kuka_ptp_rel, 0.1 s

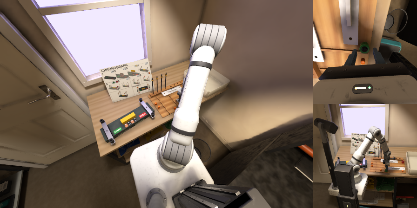R joints 40 39 119 0 22 33, 403 -293 62, -1 0 -100, -96 -30 1, 49. Torso joints 554. Base. Head -23 54. Camera -9 121 776, 54 -23 -81, -39 -92 0

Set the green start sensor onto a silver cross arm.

PTP_REL {A1 0.01, A2 0.73, A3 -0.16, A4 0.00, A5 -0.55, A6 0.00}
